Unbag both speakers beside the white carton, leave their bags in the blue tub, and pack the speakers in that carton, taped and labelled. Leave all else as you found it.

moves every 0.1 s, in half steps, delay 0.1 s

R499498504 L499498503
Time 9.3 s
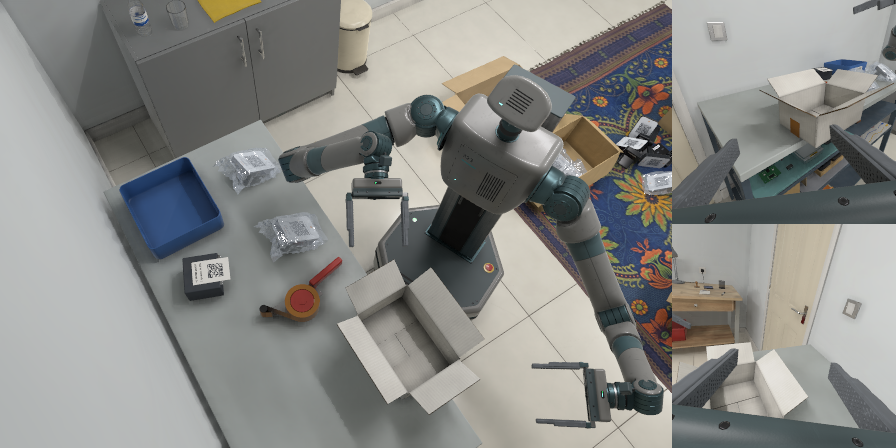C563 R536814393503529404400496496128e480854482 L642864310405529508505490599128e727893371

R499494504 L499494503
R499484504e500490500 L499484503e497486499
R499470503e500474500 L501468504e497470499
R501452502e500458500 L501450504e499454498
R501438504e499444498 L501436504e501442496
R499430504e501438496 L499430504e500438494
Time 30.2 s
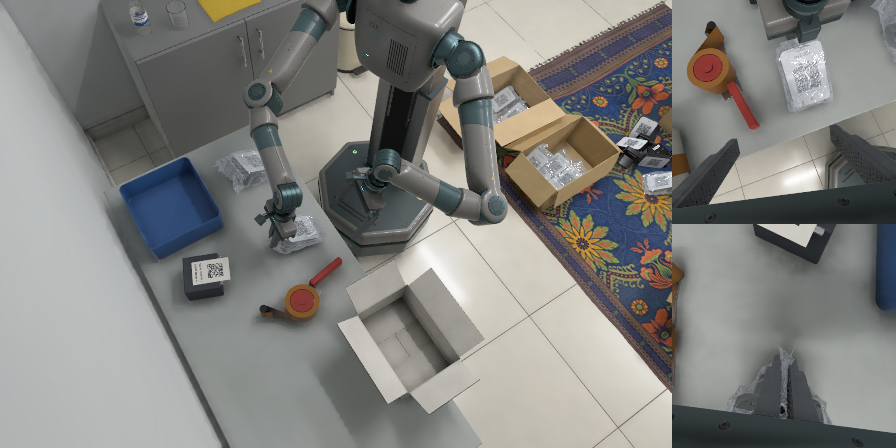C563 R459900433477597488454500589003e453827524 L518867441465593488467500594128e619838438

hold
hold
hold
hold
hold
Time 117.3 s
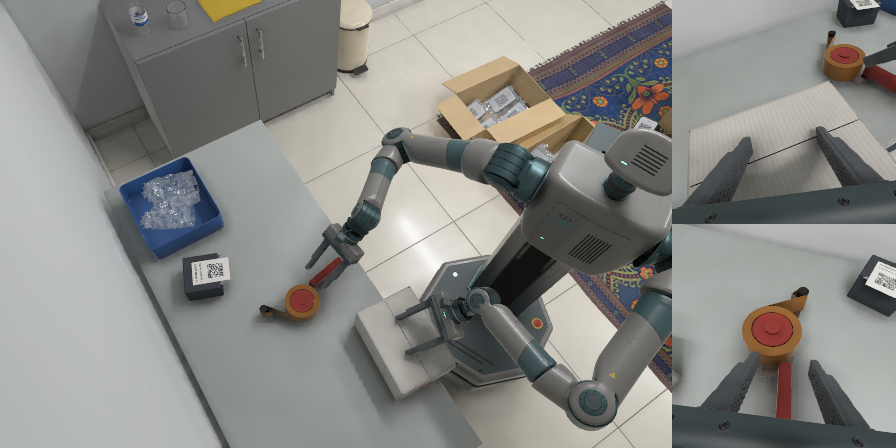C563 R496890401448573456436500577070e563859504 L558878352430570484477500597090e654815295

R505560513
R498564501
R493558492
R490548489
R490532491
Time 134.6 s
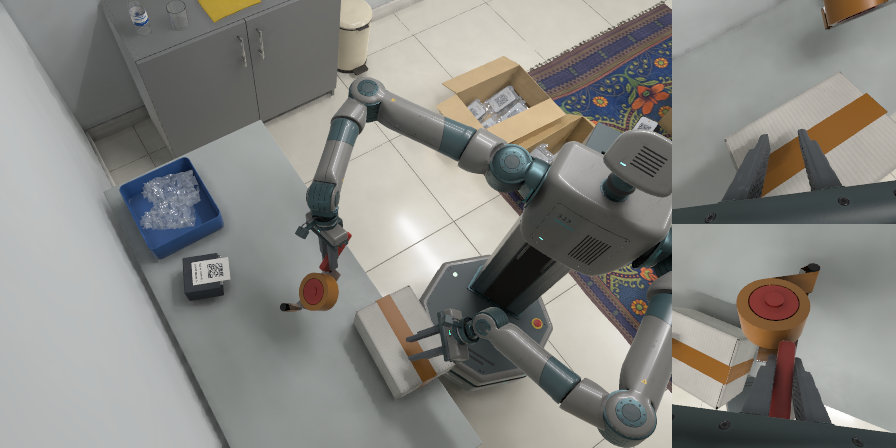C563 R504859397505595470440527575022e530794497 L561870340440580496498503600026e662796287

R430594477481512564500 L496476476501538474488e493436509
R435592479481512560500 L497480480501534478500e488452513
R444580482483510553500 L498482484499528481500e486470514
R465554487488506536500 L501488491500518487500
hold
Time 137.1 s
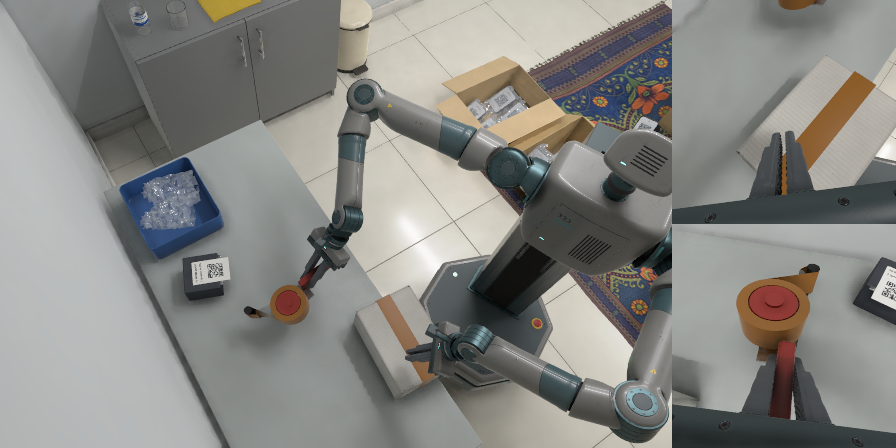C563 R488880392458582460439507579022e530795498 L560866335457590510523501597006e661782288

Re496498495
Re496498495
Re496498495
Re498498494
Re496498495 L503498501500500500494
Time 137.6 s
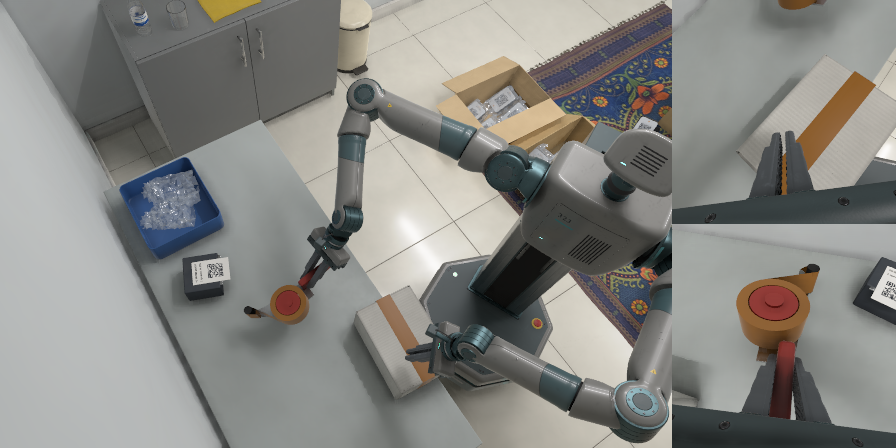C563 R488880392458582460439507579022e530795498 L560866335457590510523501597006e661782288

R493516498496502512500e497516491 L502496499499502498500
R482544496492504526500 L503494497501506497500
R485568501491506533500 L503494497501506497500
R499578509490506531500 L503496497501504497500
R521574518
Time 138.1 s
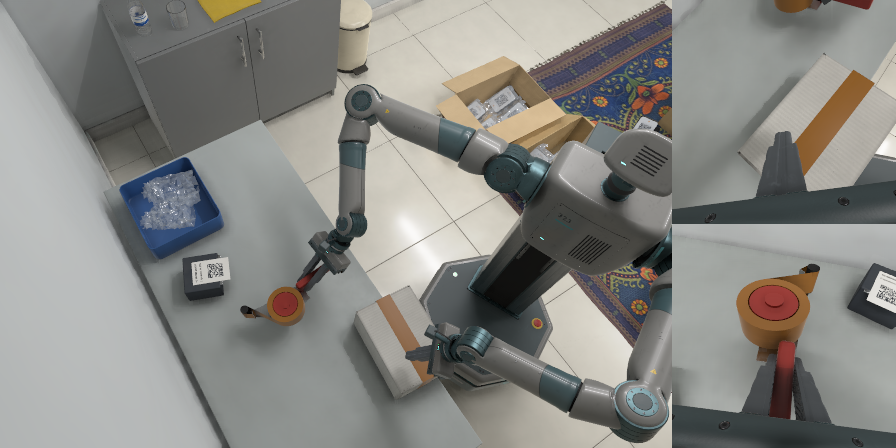C563 R485888392448575459441503581022e529798496 L560866334459590511526500597000e661782288

R540570524
R545560524498500505500
R540550524
R530538519
R520530514
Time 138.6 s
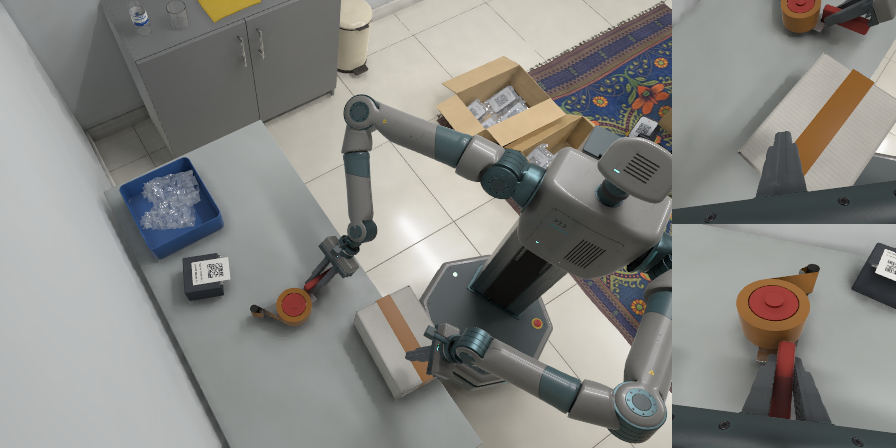C563 R492901396444573460442500581022e530808496 L560866334459591511526500597000e662785288

R514520510
R510514505496500506538 Le484462502
R508508504 Le481452501
Le480454497
Le482484485
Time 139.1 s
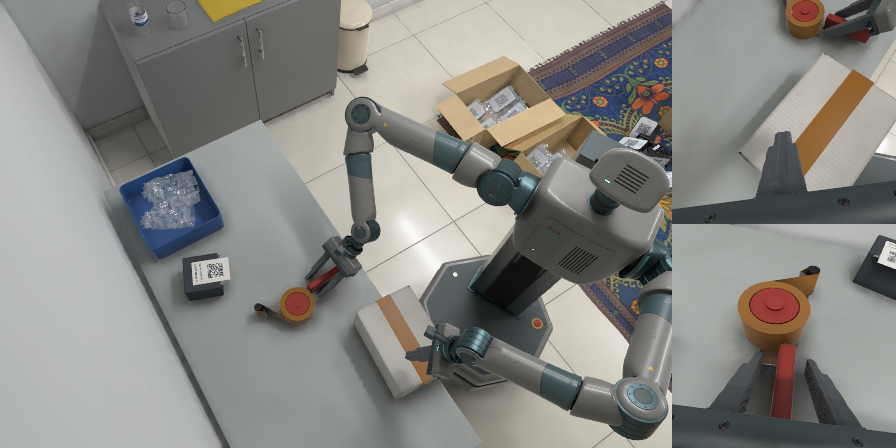C563 R493904397443571459442500582060e531813498 L560865334459590511526500597000e662785291

L502500499e483494483
R507504495 Le482498481
R509498497 Le482498481
R512484498 Le484498480
R514470497 Le485498482
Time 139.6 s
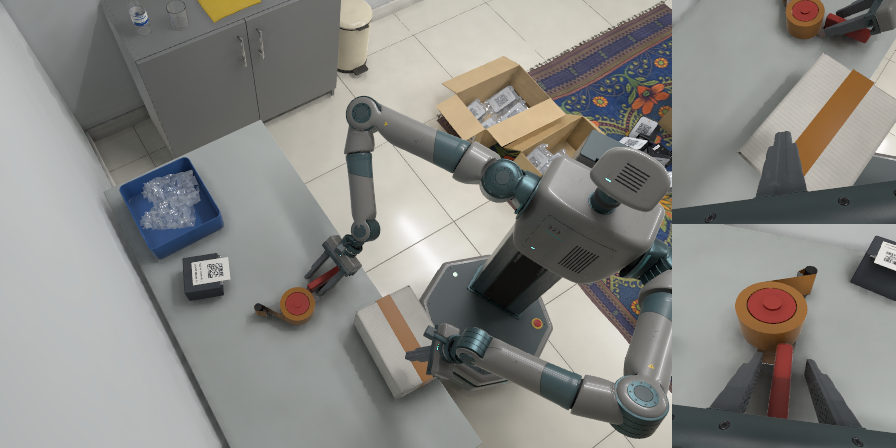C563 R493904398442571460442500582060e532814499 L560866334459591512526500597000e662783291

R514450497 Le485498482
R513432495 Le486498486
R511420494 Le487500488
R508418493
R505428492
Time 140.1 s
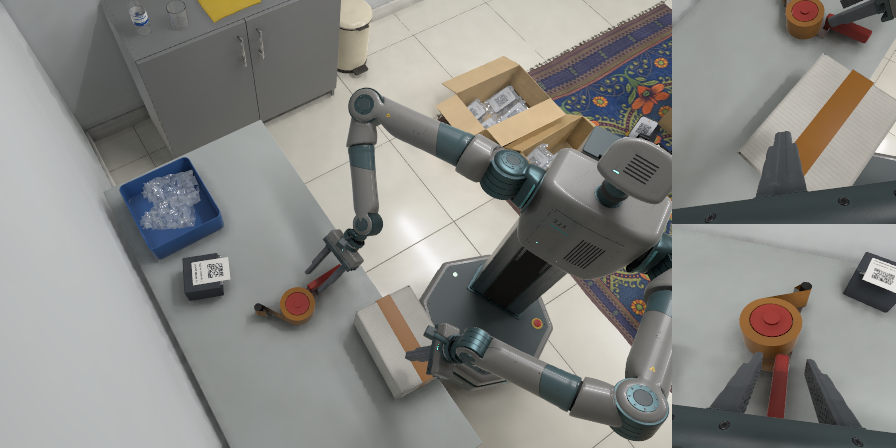C563 R494893399442571459442500582060e533808502 L560865334459591512526499597000e661782290

R504446492
R501466497e541590532
Re529564521
R502488499e528564518
R503492501500500500500e559628528 Le495502498
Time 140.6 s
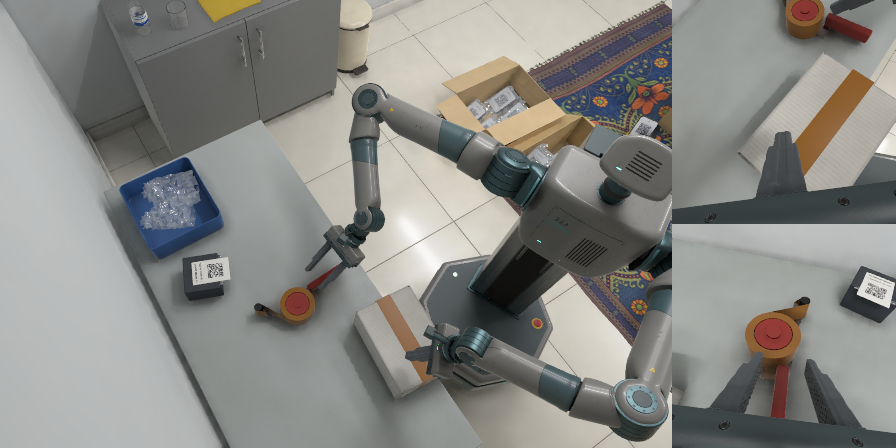C563 R494885397442571459442500581060e535808505 L560866334459591511526500597000e661782289

R503492501e556622524 Le495502498
Re545592513 Le492496496
Re538574505 Le492500495
Re536568504 Le492502495
Re536568504 Le492502495
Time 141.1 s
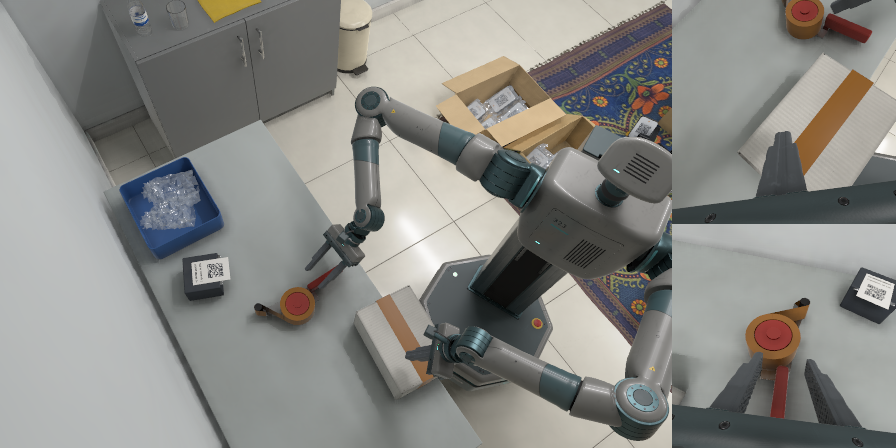C563 R494884397443570458442500581060e538815508 L560865334459591511526500597000e661782290

hold
hold
R493496505497502499500e498492501
R481494511492504496495e509498512
R457490522484510491500e520502527
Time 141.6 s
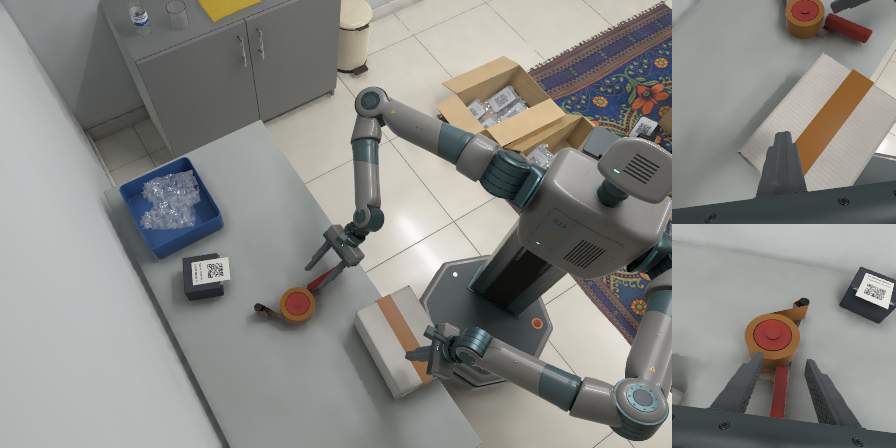C563 R493884398442570458442501582060e538815507 L560866334459591511526500597000e661782290

R434486535474514488495e530500536
R410480545466518483500e533494539
R392476554459522481494e533494539
R383474558456524480500
R378472562454526478495
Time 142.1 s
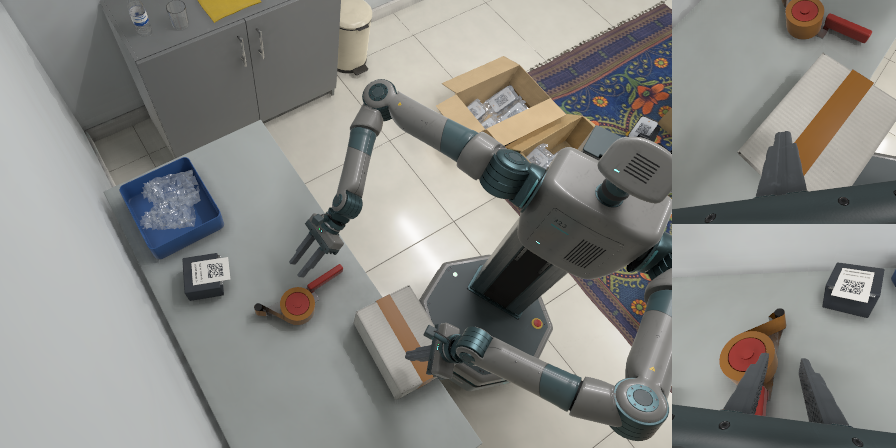C563 R478882405445568451452523585044e544815514 L560865334459591511526500597000e661782290

R375472560454526478500
R378470562454526478494
R388472556457524482500e488482491
R399474550462524484500e484486485
R417478541467520486500e483496483
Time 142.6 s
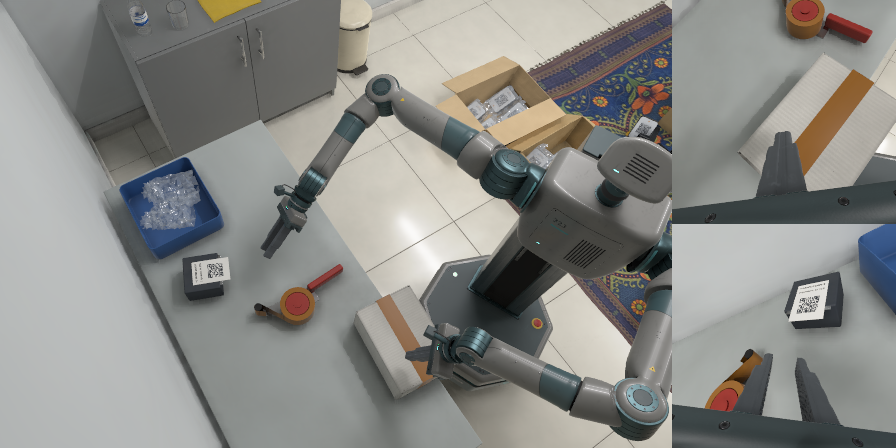C563 R454878416446560440472554579033e546812517 L560866334459591511526500597000e661782289

R444484527478514491500e484490485
R471490515e486484486
Re487476488
Re487472488
Re487470488
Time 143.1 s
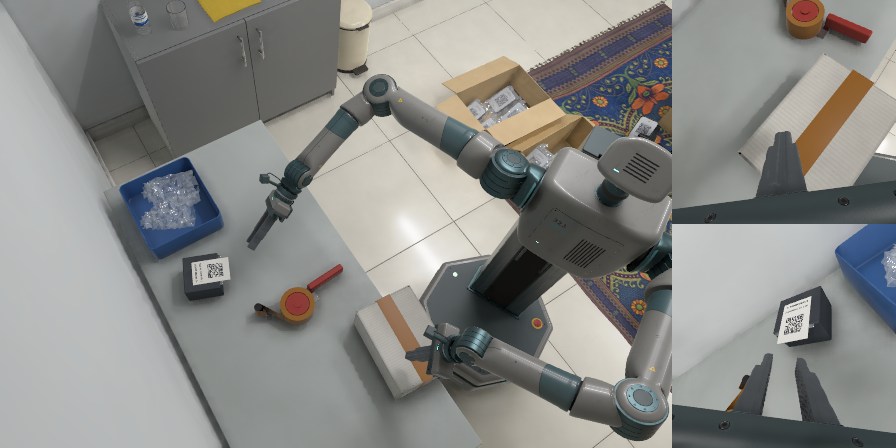C563 R444876420445555437481565573033e544810515 L559865334459591511526500597000e661782289

hold
Re487474488
hold
R504496501e487474488
Re490478489 Le497508503
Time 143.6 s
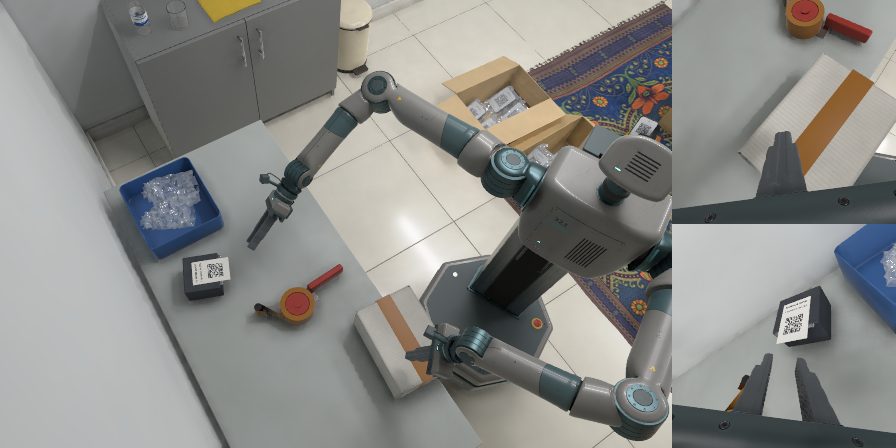C563 R444876421445555437481565574033e542805513 L560866334459591511526500597000e661781289

hold
Re490482489
hold
Re489482487
Le496510501
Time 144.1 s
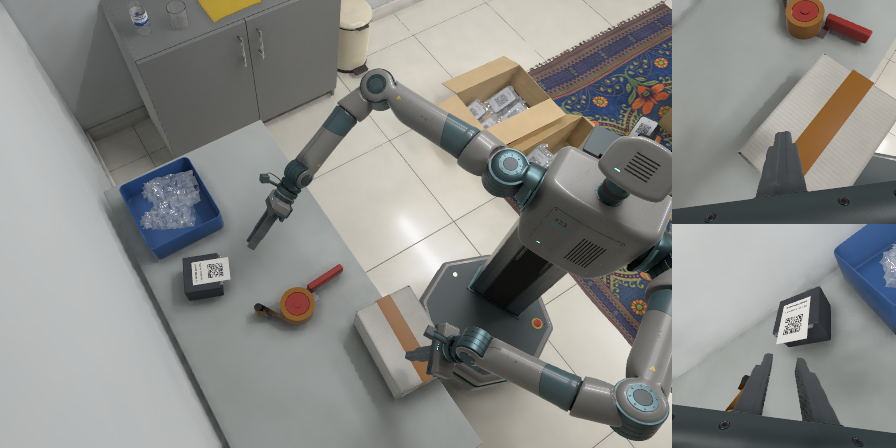C563 R444876421445555437481565574033e541801512 L560865334459591511526500597000e661781289

Re491486488
Re491486488
Re491480486
Re488478485
Re488476483
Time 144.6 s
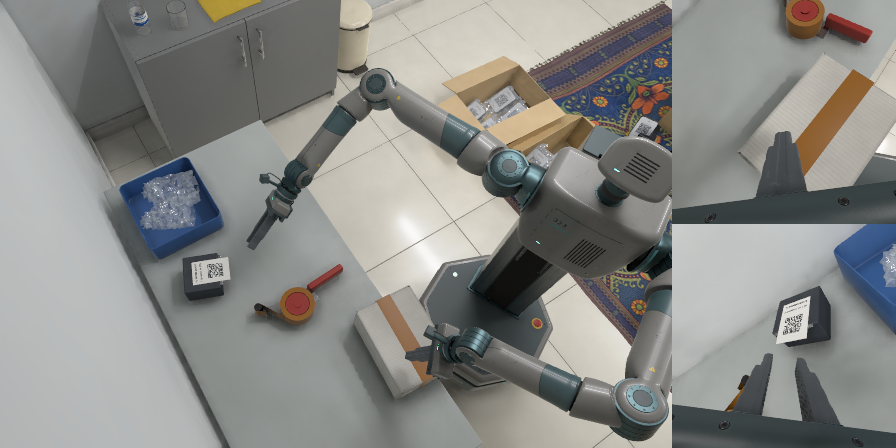C563 R444876421445555437481565574033e541800512 L560866334459591511526500597000e661782289

Re487474481
Re487472481
Re484470480
Re484468480
Re484466478
Re484464478
Re483464476
Re483462476
Re482460475
Re482460475
Re482458475
Re482456473
Re482456473
Re480454473
Re479454471
Re479452471
Re479452471
Re478450470
Re478450470
Re478450470
Re478448470
Re478448468
Re478446468
Re478446468
Re477444466
Re477444466
R502496499500500500497e477444466
R489498504489506493500e474460465
R469502507476512485500e471476462 Le495504504
R458510507460518478500
R451524501445524473500
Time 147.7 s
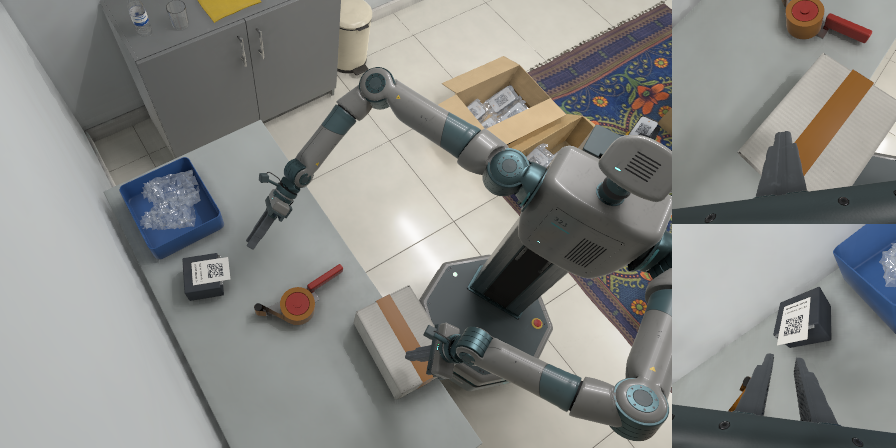C563 R444875421445555437483567573030e540797511 L559865334459591511526500597000e661781289

R443518491429530468500
R439520484417538464500
R434520475405544462500
R424518472397550463500
R416516473395556464500e441558407
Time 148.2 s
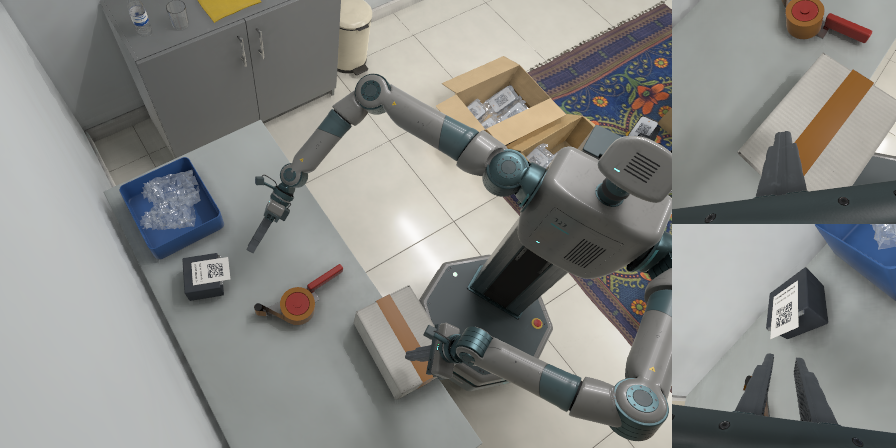C563 R444883420451554432498578563030e537801507 L560865334459591511526500597000e661782289

R408512480399558467500
R408506493411558473500
R416498503429552479500
R438496510451540488500
hold
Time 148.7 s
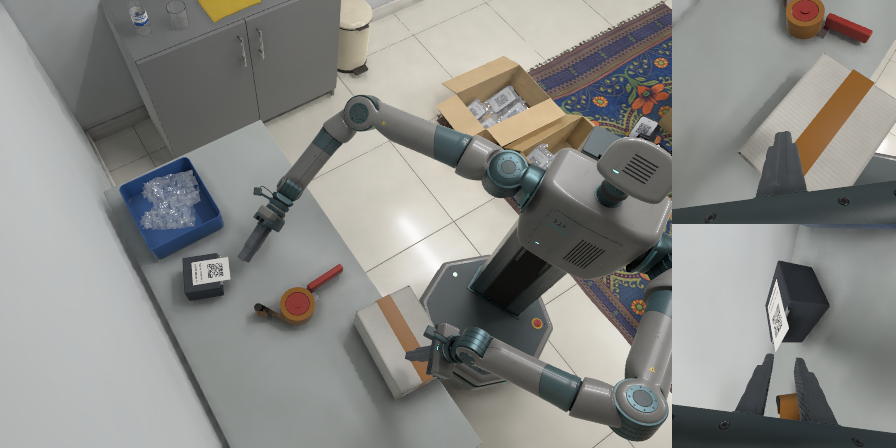C563 R436888414444531423526595519030e529809495 L559866334459591511526500597000e661783289

hold
hold
R503498501
hold
hold
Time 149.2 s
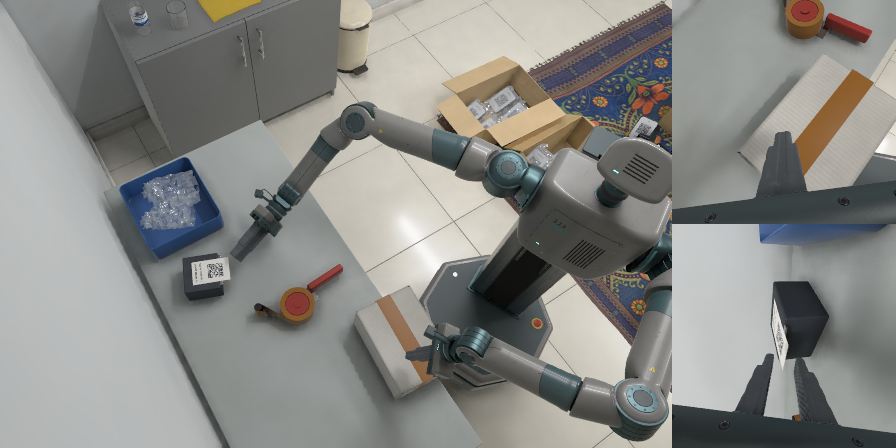C563 R432888415437524426530595506030e528810492 L560865334459591511526500597000e661783289

R501498496
R497496491
R489498483
R482500475
R476502468
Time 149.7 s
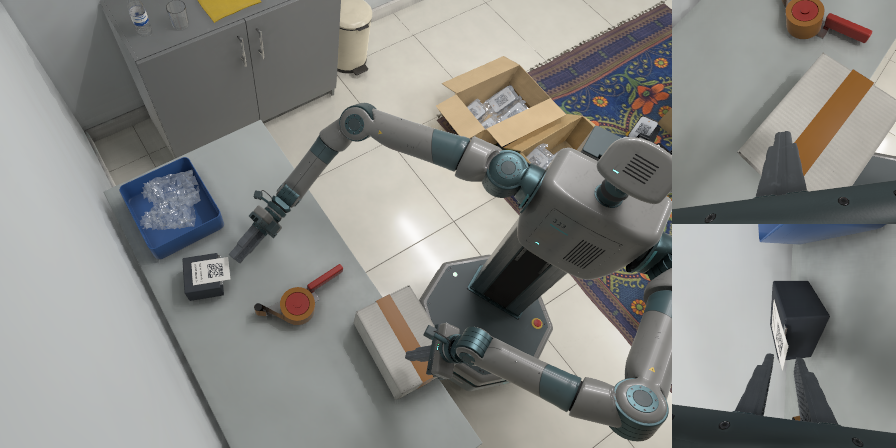C563 R431888414437524426530595506030e527811491 L560865334459591511526500597000e661783289

R475502467
R479500471
R486498479
hold
R499496496
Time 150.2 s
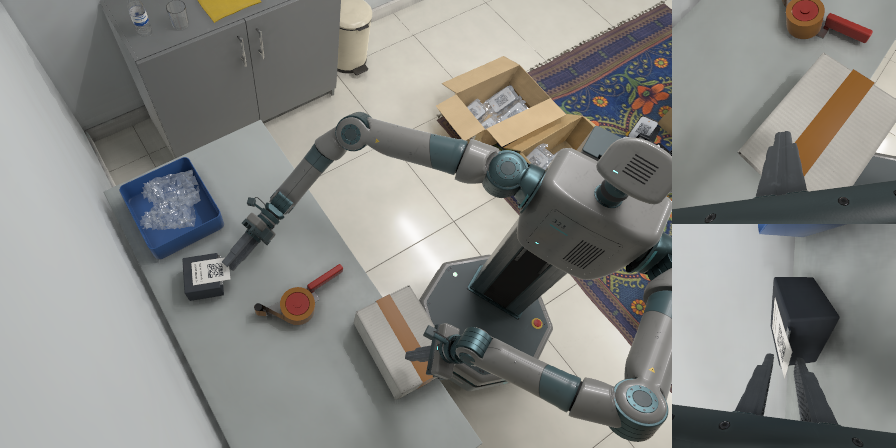C563 R426889408438524426530595506030e524813484 L559866334459591511526500597000e661783289

hold
R502498499500500500470
hold
hold
hold
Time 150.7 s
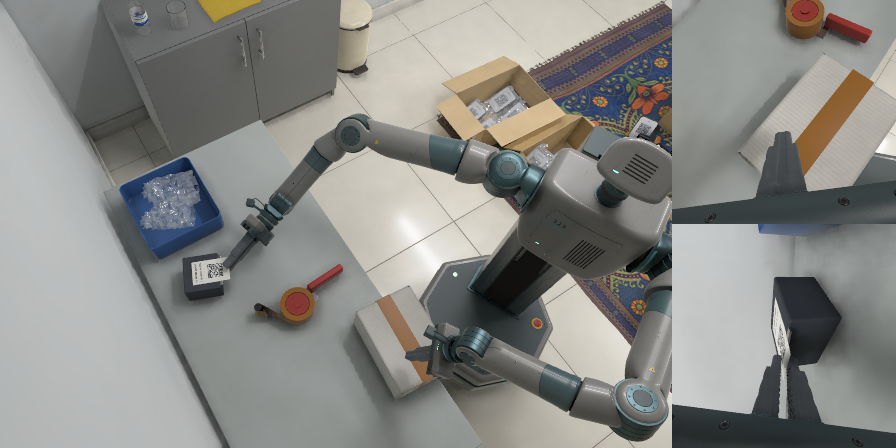C563 R425889407437524426530595505001e524813483 L560865334459591511526500597000e661783289

hold
hold
R504502501
R504500501
R503494501
R500486500
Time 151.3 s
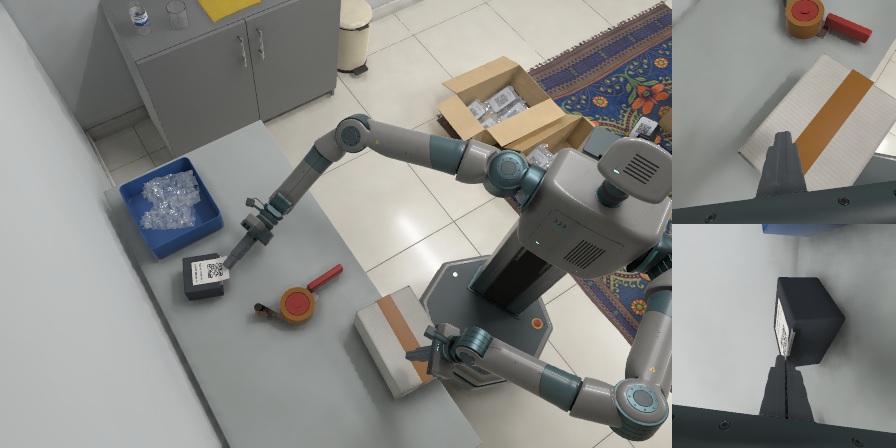C563 R425888407437523426529596505000e524813483 L560866334459591511526500597000e661783289

R497474499
R493464498
R489456498
R484454497
R482452496
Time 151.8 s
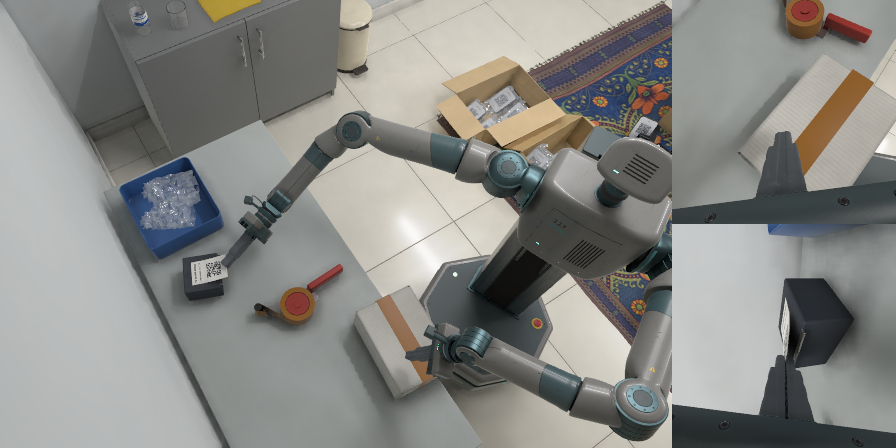C563 R424884407438524426530595506000e525812485 L560865334459591511526500597000e661783289

R482448496
R480446497
R478442497
R480436499
R489432498
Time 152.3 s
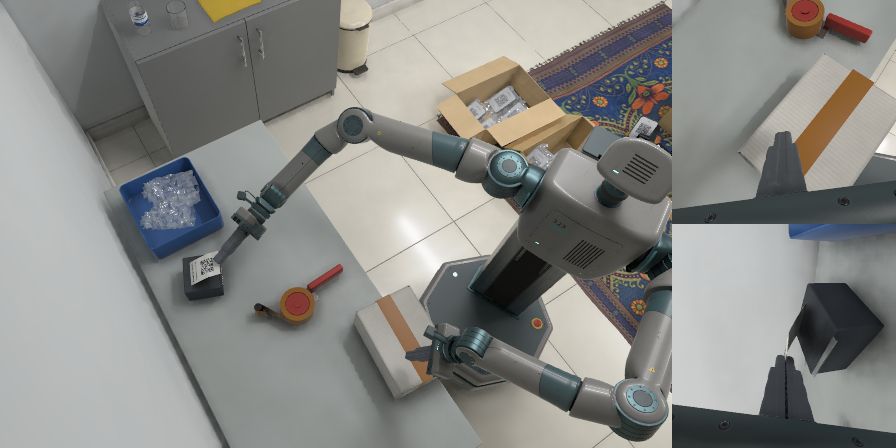C563 R419875406438524426530595506000e525809487 L560866334459591511526500597000e661783289

R501426497498498501500
R517426494498492501500
R541434489498480501500
R563448479500468500500
R590468472500454500500
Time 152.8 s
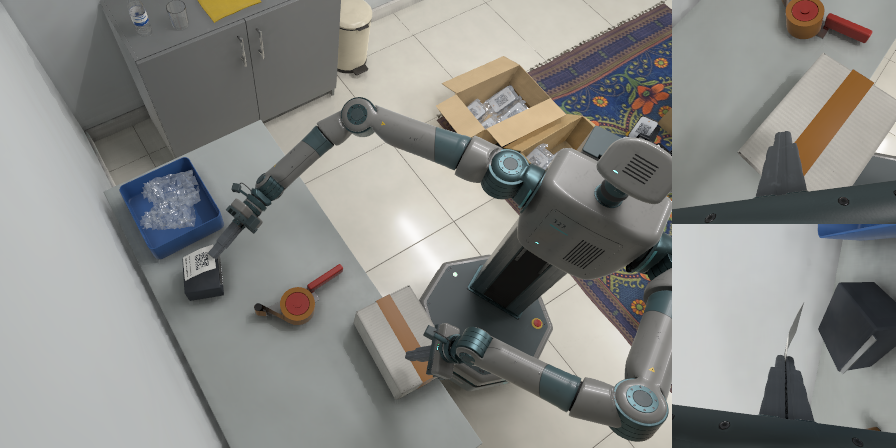C563 R420862405440524423530595506000e528806493 L560866334459591511526500597000e661783289

R610484462500442500500
R622494462500434500500
R631500461502430499500
R633500462502428499500
R636500465500428500500
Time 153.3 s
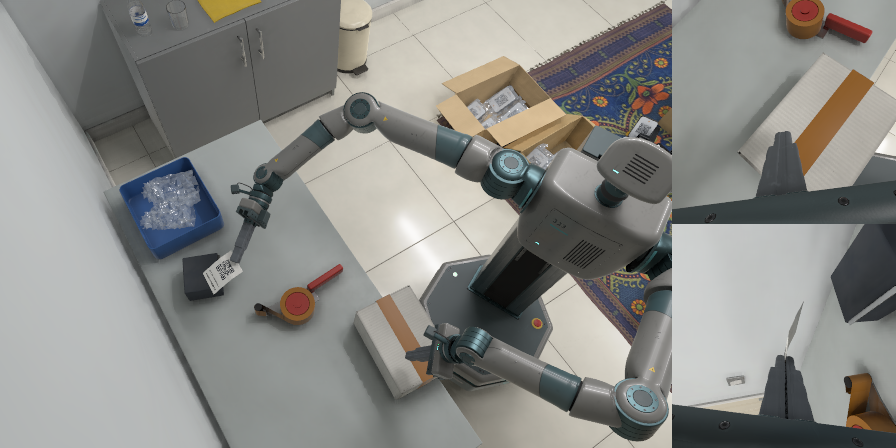C563 R439858398471524407525595516000e529806495 L560866334459591511526500597000e661783289

R637500467500426500500
R635500468500426500500
R634498470500428500500e466502423
R634498470500428500500e466502419
R635498472499428498500e467502414
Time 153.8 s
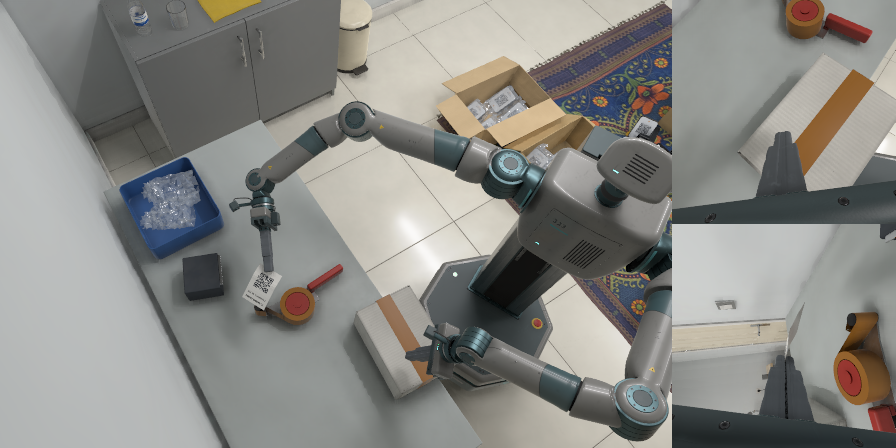C563 R464858392518524405514595527000e525806487 L560866334459591511526500597000e661783289

R633498475497428499500
R632496477498428501500
R630494478498426501500
R629494481500426500500
R628496479500428500500
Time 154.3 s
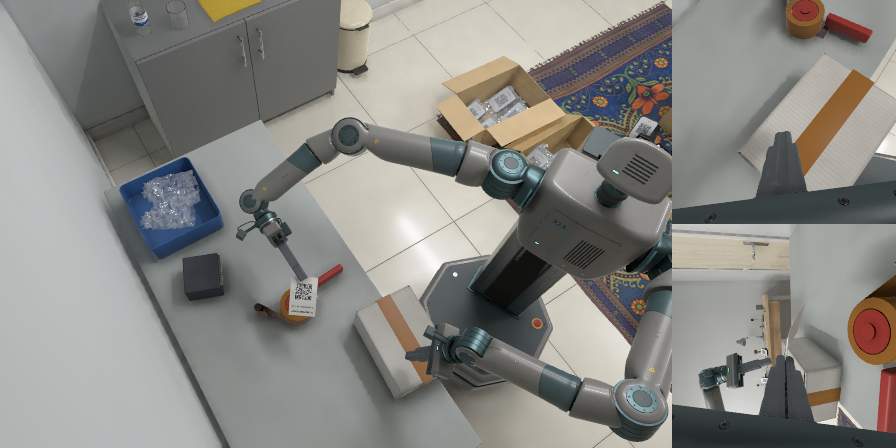C563 R490859386559524423501595531000e520807473 L560866334459591511526500597000e661783289

R627498475499434498500e483498413
R625500469497442499500e485494424
R623500457499456498500
R621502447500470500500
R619504435500482500500
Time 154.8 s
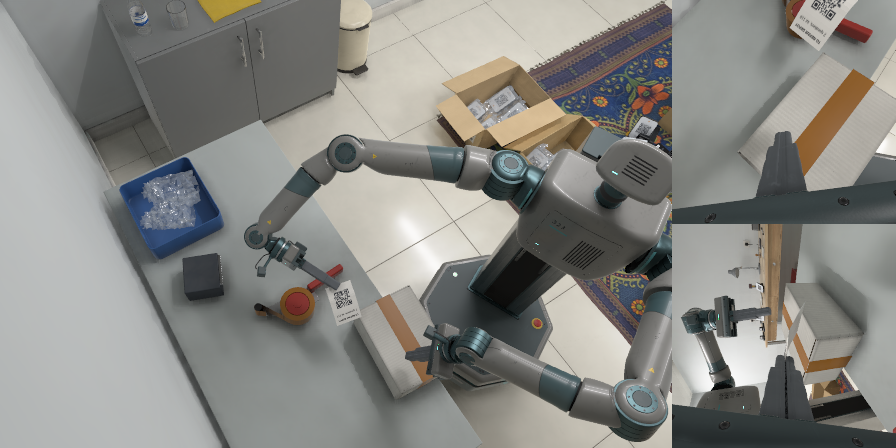C563 R514859381586524455488595528000e517806459 L560866334459591511526500597000e661783289

R618506427
R612508427
R599508432e497496480
R576506447
R555502463
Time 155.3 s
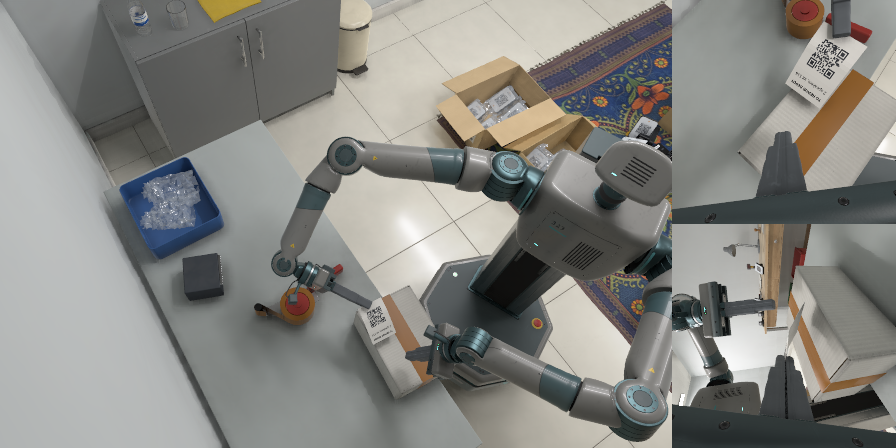C563 R536861367590524462486595527000e516805457 L560865334459591511526500597000e661783289

R531500480
hold
R508498497
hold
hold
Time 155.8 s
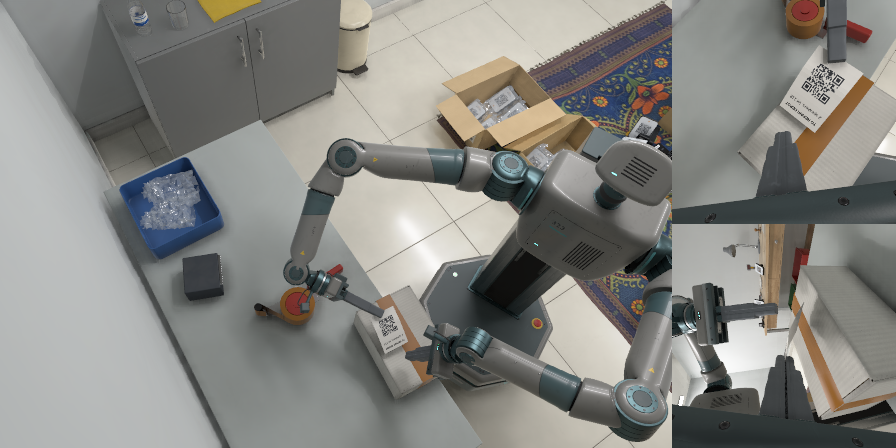C563 R542862362589524462486595527000e516804455 L560866334459591511526500597000e661783290

hold
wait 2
R504502499
R505508496 L503498501
R506518494 L501500502
R507526491 L498504505
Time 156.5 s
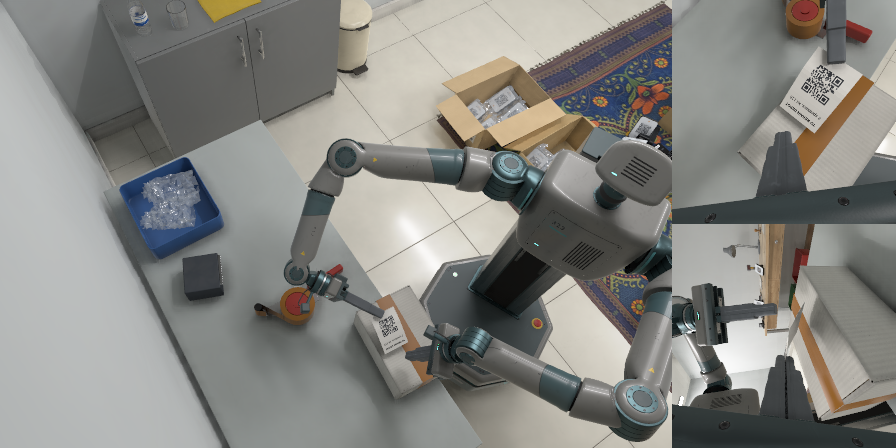C563 R542862362589524462486595527000e516804455 L560866334459591511526500597000e661783290

R509536490 L491512510
R509544490 L482518515
R506546494 L475526520
R505544496 L472530523
R504538499 L474534522498502501500
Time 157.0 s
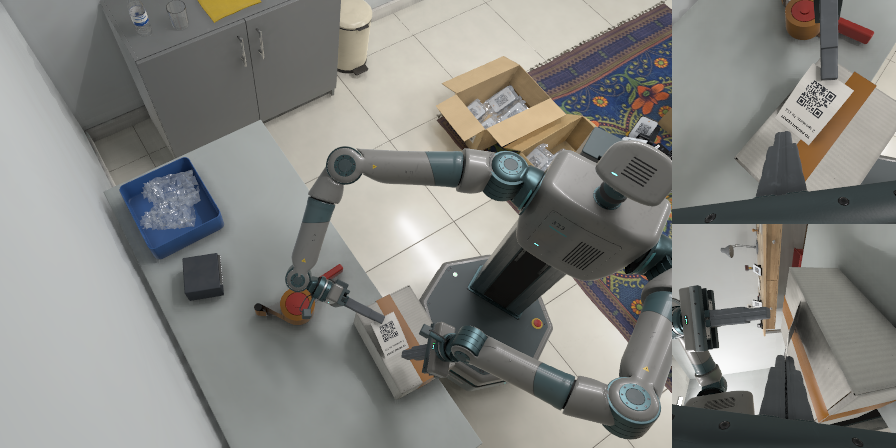C563 R544870360589524462486595527000e516808451 L557868336459591512526500596000e658785291

R504532501e500530489 L479534518
R504522501e501524491 L488534513e476528515
R503516501 L494534506e484526508
L498528505
L501526502
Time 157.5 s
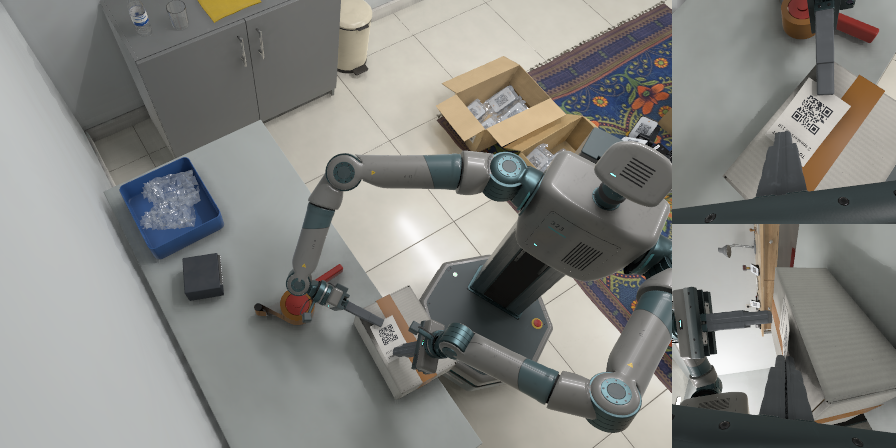C563 R544876360589524462486595527000e516812449 L552875339459591511527500596000e653790295

L503520501
L503514501
hold
hold
hold
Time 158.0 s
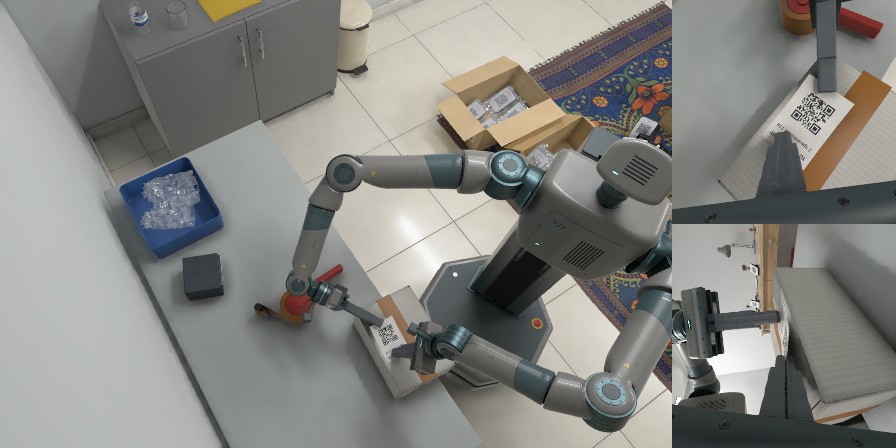C563 R543877360589524462486595527000e516812449 L552879339459591511527500596000e652793295

R503498501500500500510
R503496501500500500506
R503498501
R503496501500502500504
R503494501500500500510
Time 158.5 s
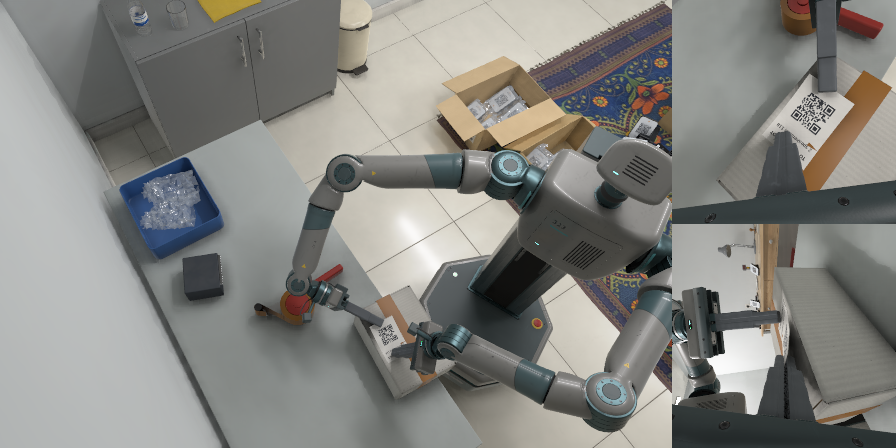C563 R543876360589524462486595527002e516812449 L552879339459591511527500596000e652793295

R503492501
R501496502
R493494505
R484492508
R468488516501502502500
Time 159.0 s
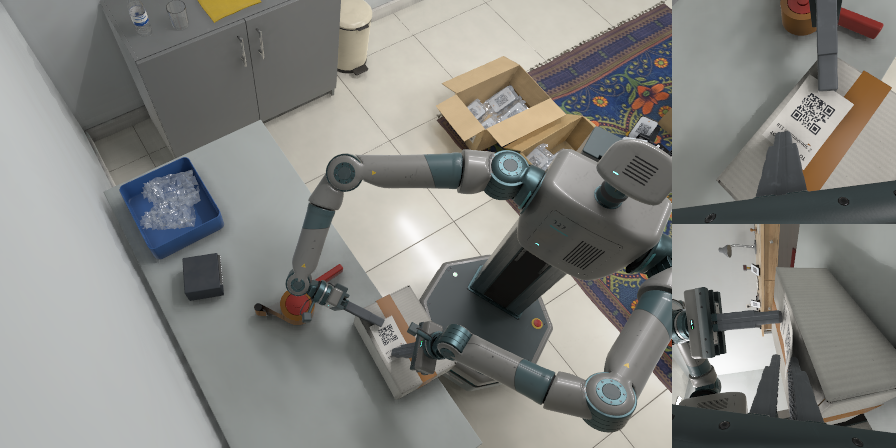C563 R543876360589523462486595527012e516812449 L552879339459591511527500596000e652793295

R456484526
R456486544500506511500
R463490562501512519500
R472496582499518528500
R481502594500524534500
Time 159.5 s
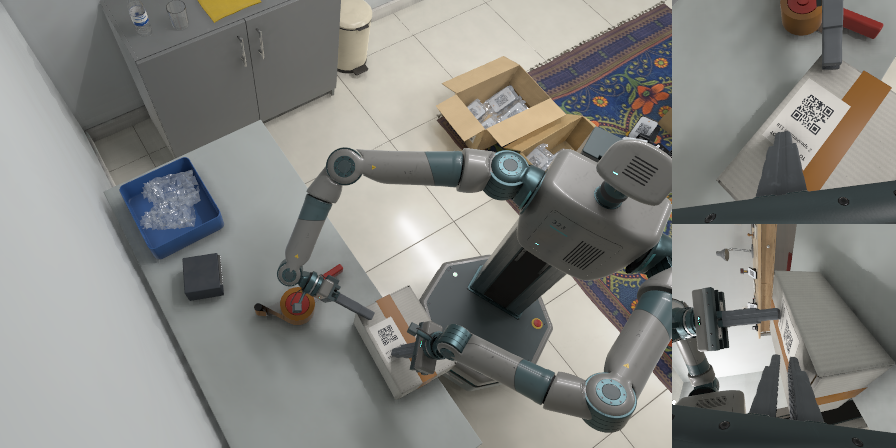C563 R536874366587527459483595527012e516810455 L552879339459591511527500596000e652792295

R486512590498524537500
R491524574500524534500
R496544546499518528500
R499560520499514522500
R506558498499510515500
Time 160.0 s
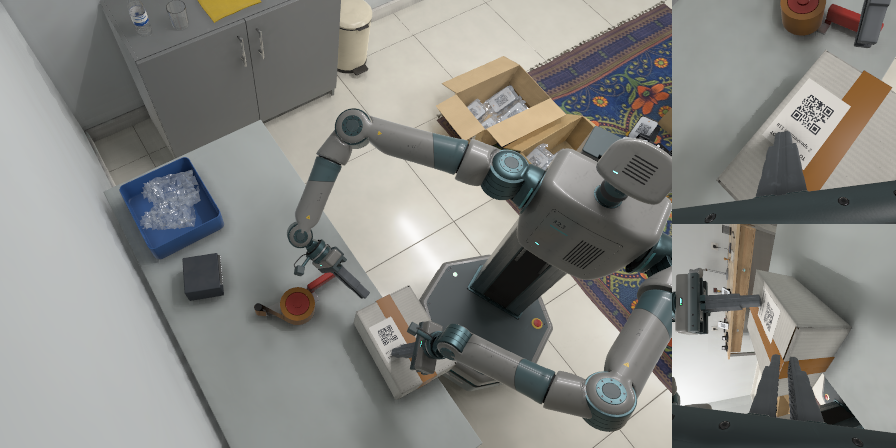C563 R532877382571545447467589531012e523806482 L552879339459591511527501596000e652793295

R510544486
R510524481 L500504506
R511510483 L496502512
L490502525
L484504538
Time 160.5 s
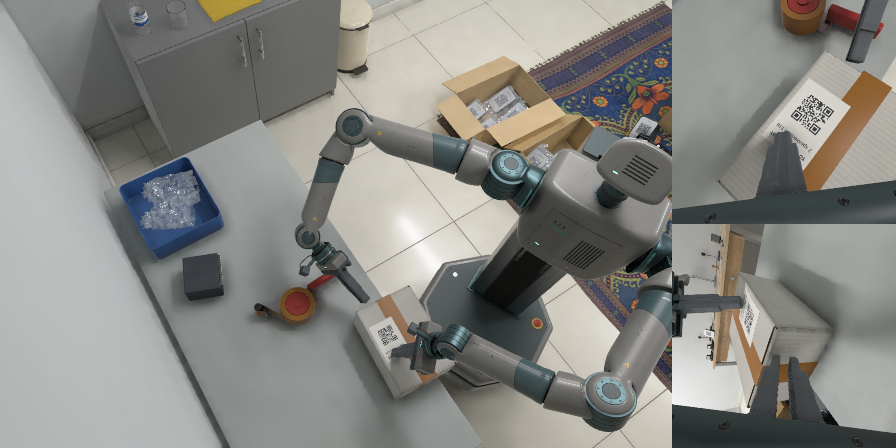C563 R533886380566549443463587532012e523807482 L552879340459591511527501596000e652793295

L480504545
L480504550
L478502551
L476502551503500501500
L476504551
